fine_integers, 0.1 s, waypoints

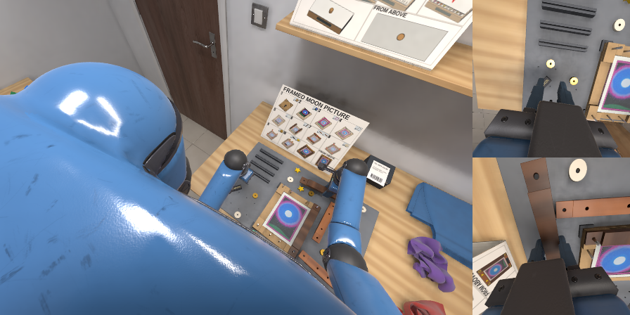R 580 -59 66, 1 0 -100, -98 -21 -1, 31. L 352 254 124, 24 2 -97, 6 -100 -1, 30. Base. Camera 81 45 862, 38 35 -86, 68 -74 0
57951,-5887,6600,-24382,19688,-41,3085,35180,25357,12443,-31008,-867,-3781,2986,0,0,0

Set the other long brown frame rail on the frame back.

53149,-2153,9600,-27479,15253,-28,0,34865,28059,12443,-31038,-2559,-3853,2986,-26,-10,-5
